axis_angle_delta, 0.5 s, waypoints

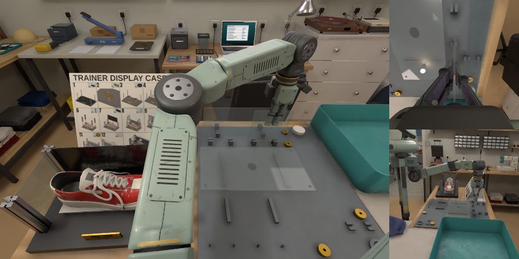R 546 -523 129, -1 1 -100, 87 -49 -1, 2. Base. Head -29 41. Camera 230 -40 534, 66 -36 -66, -48 -88 0

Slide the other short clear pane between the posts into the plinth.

position: -1.1 14.0 7.9; rotation: -0.03 -0.01 -1.00 29.7; gripper: 0.0
base: 0.0 0.0 0.0
